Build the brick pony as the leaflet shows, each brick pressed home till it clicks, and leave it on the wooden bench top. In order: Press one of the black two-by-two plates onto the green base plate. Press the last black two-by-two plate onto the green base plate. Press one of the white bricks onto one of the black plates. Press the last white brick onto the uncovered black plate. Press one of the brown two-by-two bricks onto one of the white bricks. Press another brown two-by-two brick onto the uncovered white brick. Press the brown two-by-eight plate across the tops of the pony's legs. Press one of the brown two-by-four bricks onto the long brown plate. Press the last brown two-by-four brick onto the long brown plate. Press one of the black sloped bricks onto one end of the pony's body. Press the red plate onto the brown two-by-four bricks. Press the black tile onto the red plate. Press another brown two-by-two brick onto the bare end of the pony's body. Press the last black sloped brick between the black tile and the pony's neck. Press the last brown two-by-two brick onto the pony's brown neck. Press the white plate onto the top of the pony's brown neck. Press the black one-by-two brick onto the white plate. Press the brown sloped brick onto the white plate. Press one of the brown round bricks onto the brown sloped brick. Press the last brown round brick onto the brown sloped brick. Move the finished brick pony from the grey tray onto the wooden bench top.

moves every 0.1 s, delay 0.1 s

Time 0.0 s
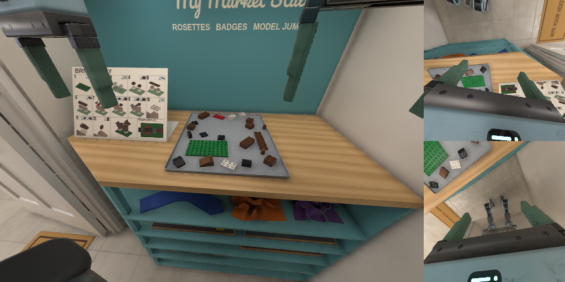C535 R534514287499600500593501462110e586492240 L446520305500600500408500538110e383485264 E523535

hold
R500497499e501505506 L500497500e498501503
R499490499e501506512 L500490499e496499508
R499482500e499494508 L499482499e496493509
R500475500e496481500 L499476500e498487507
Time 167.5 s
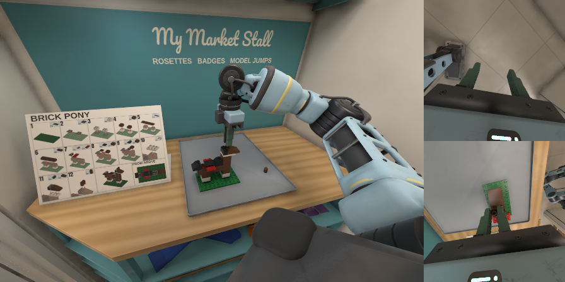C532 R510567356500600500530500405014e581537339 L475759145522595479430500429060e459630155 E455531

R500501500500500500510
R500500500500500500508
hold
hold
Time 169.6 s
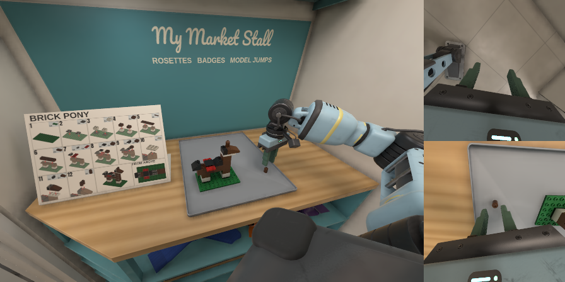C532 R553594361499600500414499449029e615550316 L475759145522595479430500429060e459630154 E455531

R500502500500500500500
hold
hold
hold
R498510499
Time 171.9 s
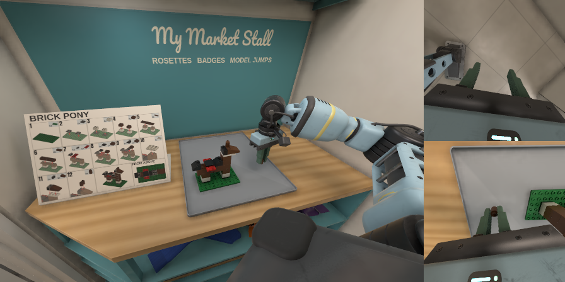C532 R543587358500600500411500454014e611548321 L475759145522595479430500428060e459630154 E455531

R456451490499507500500
R456452490499507500500e460478525
R456455490500507501500
R459462491500507501500
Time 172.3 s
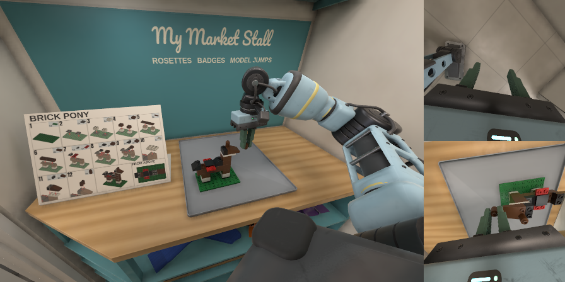C532 R524566354500600499407500464014e595541332 L475759145522595478430500428060e459630154 E455531

R469487493499505500500
R479509495500503500500
R490517498
R497513499
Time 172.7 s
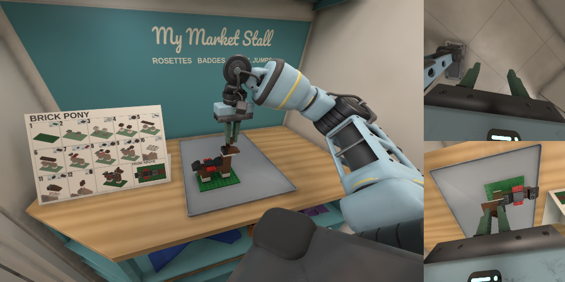C532 R512562351500600499405500470014e583536338 L475759145522595479430500428060e459630155 E455531

R500507500
hold
hold
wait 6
R500501503
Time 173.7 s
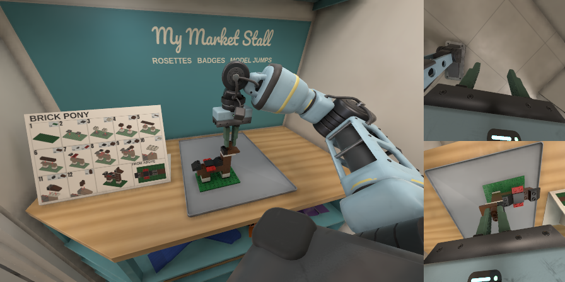C532 R511565351499600499405499470014e583537338 L475759145522595479430500428060e459630155 E455531

R500502506
R500503505
R500503502
R500503500
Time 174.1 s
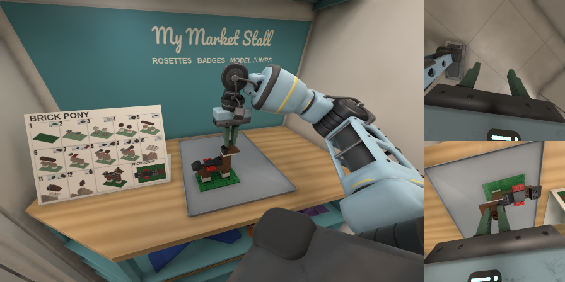C532 R511566352499600499405499470014e583537338 L475759145522595479430500428060e459630155 E455531

R500504500
R500506500
R500507500
R501509500499500499500
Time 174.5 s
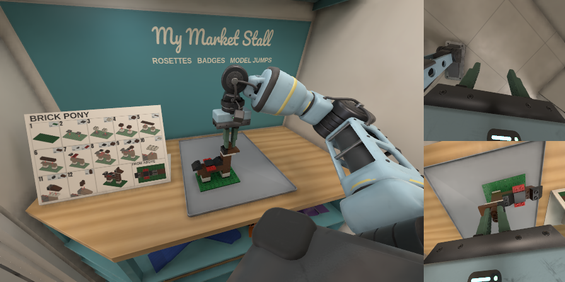C532 R511568353499600499405499470014e583538338 L475759145522595479430500428060e459630155 E455531

R501510501
hold
hold
R500505501
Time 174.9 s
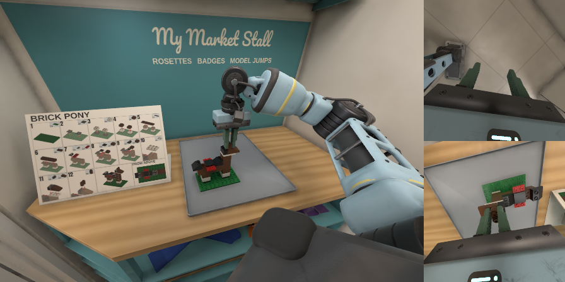C532 R511568353499600499405499470014e583538338 L475759145522595479430500429060e459630155 E455531

R500501500500500500510
R500500500500500500508
hold
hold
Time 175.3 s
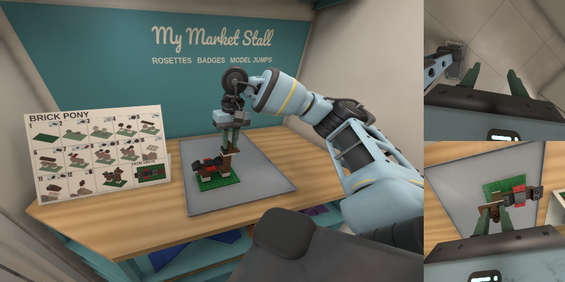C532 R511568352499600499405499470022e583538338 L475759145522595479430500428060e459630155 E455531

hold
hold
R499488500501506500500
R497476500501514500500e493488501
R493474499500529500500e490485501
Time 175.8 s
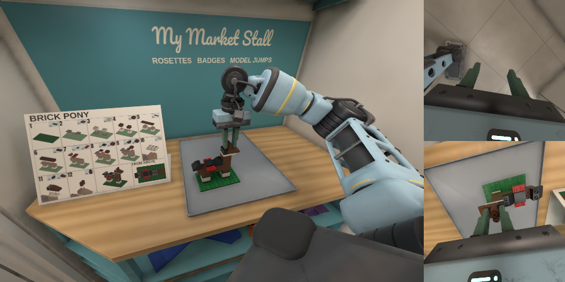C532 R511566352499600499404499473022e583537338 L475759145522595479430500428060e459630155 E455531

R490479498500543500525
R488486498500550500500
R488492499500552500500
R489497499500553499500
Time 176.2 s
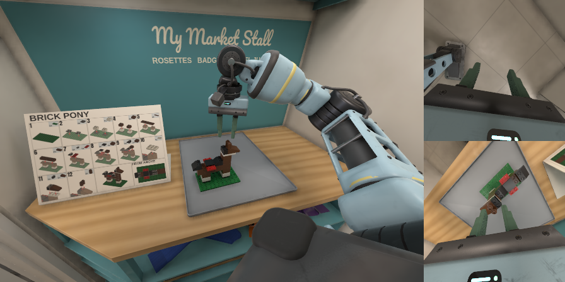C532 R508556352499600499404499529039e578532339 L475759145522595479430500429060e458630154 E455531

R489500498501551499500e491492501
R490504498501545500500e494493500
R492507499501536500500
R495511499500524500500
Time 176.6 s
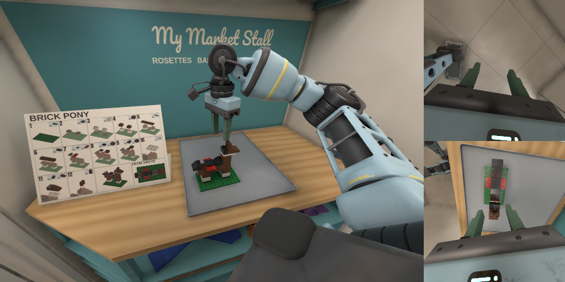C532 R503556351500600500448500586047e574529340 L475759145522595479430500428060e459630154 E455531

R497511499500513500500
R499507500
R500503500500501500500
hold
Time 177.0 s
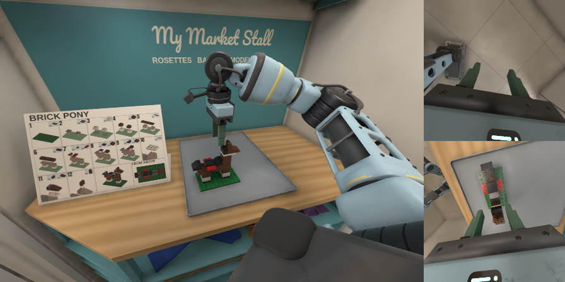C532 R501560351500600500470500595047e573530340 L475759145522595479430500429060e458630154 E455531

hold
hold
R500510500
R500521500500499500500
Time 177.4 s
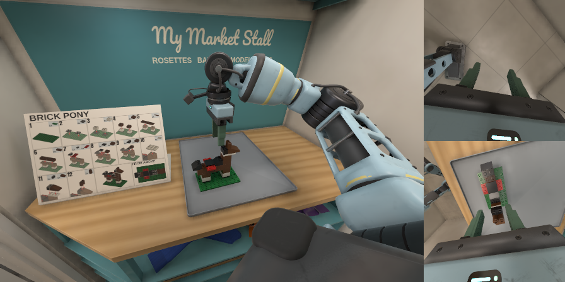C532 R501561351500600500470500595047e574530340 L475759145522595479430500428060e458630154 E455531

R500531500
R500535500500499501500
R500536500
R500534500
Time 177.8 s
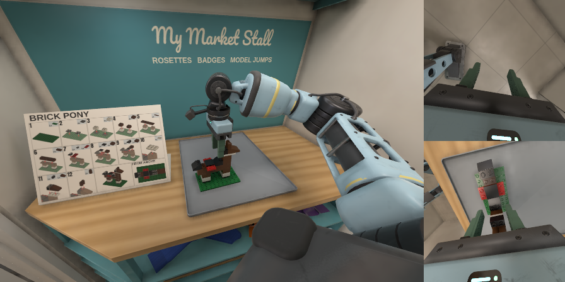C532 R501574351500600500469500595047e576535340 L475759145522595479430500428060e458630154 E455531

R500530500
R500524500e502504500
R500516500
R500509500
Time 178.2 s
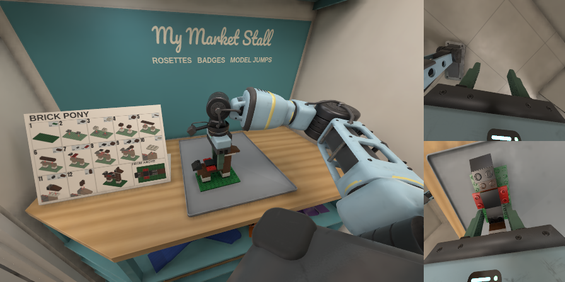C532 R501586351500600500469500595047e577539340 L475759145523595479430500429060e458630154 E455531

hold
R500501500
R500500500500500500460
R500500500500500500460
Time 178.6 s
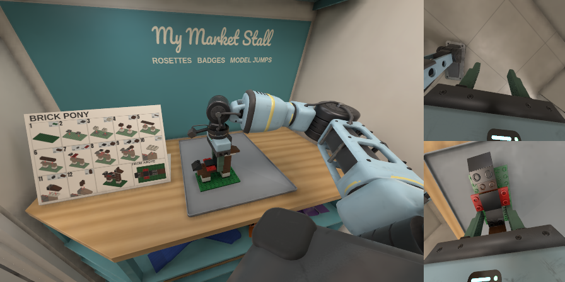C532 R501588351499600500469500595046e578539340 L475759145522595479430500428060e459630154 E455531

R500500500500500500461
hold
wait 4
R506491503
R515483509
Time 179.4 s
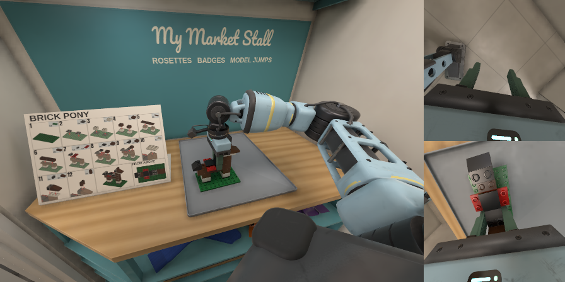C532 R501588351499600500469500595031e578539340 L475759145522595479430500428060e459630154 E455531

R531484519500500500500
R547491528
R557495535
R560496536500500499500
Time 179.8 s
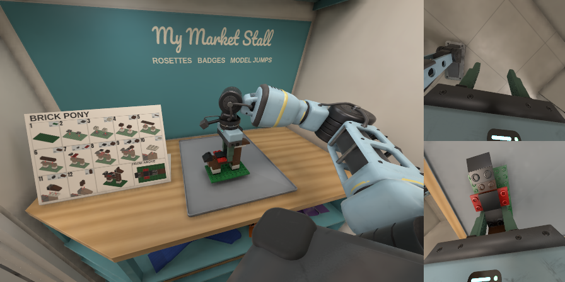C532 R514582358499600500469500595031e587541337 L475759145522595479430500429060e459630154 E455531

R561497536
R561497536
R561497537
R560497537
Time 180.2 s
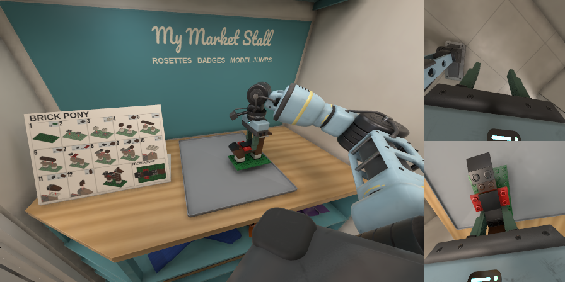C532 R539581374500600500469500595031e600545330 L475759145522595479430500428060e459630154 E455531

R560497537500500499500
R560497537
R557499536
R554503533
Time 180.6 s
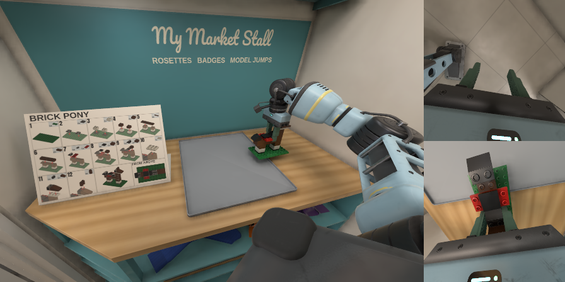C532 R565580391499600500469500595031e603546327 L475759145522595479430500428060e459630154 E455531

R543510526
R531516520500500499500
R517516512
R506513506
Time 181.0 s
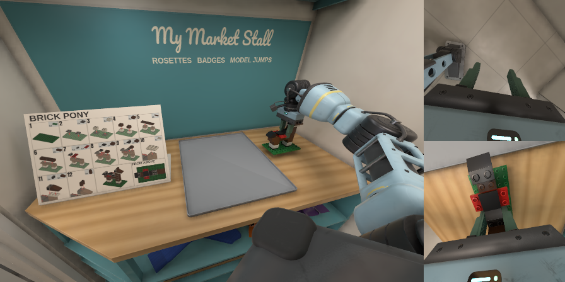C532 R584584402499600499469500595031e601545329 L475759145522595479430500428060e459630154 E455531

R500509502
R499506500
R499503500
R500502500
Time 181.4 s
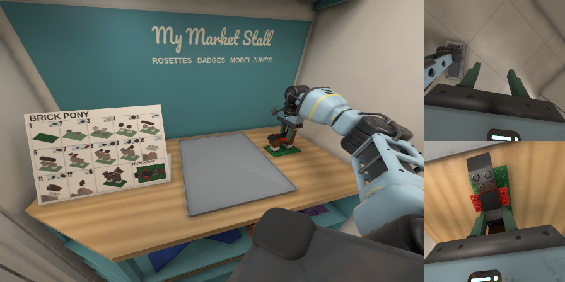C532 R586589404500600500469500595031e601546329 L475759145522595479430500428060e459630154 E455531

hold
R499502500
hold
hold
R500500500
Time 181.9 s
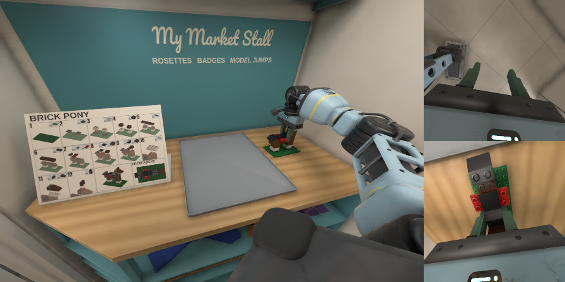C532 R586589404499600500469499595031e601546329 L475759145522595479430500428060e459630154 E455531

R500500500500500499521
hold
hold
hold
R499498500
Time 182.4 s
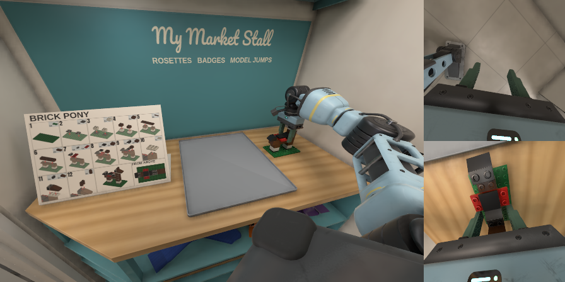C532 R586589404500600500469500595052e601546329 L475759145522595479430500428060e459630154 E455531

R498489500
R495478499
R486467496
R475460493
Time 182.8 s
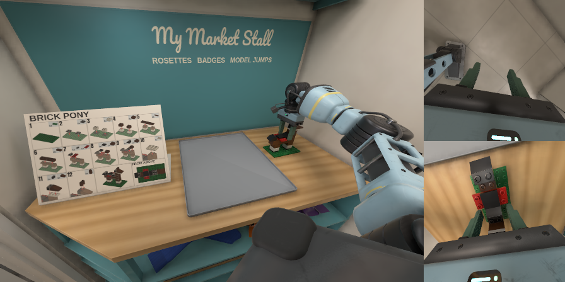C532 R585584403500600500469500595052e600545329 L475759145522595479430500428060e459630154 E455531

R463461490
R453465487
R450471486
R451477487e484488508
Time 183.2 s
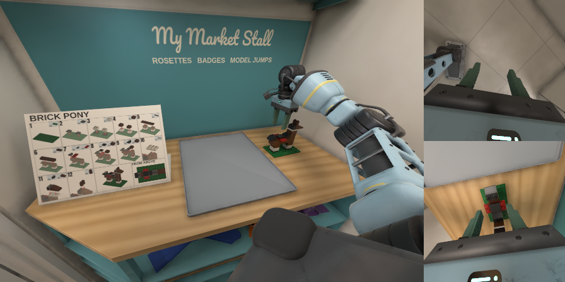C532 R570568399500600500469500595052e596542332 L475759145522595479430500429060e459630154 E455531

R458486488e488489505
R467494491
R481504494
R491508498
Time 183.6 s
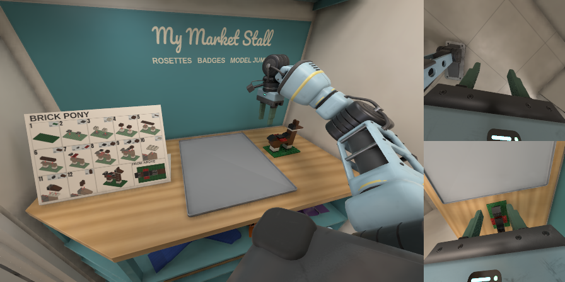C532 R553561394500600500469500595052e590538335 L475759145522595479430500428060e459630154 E455531

R498506499
hold
R500500500
hold
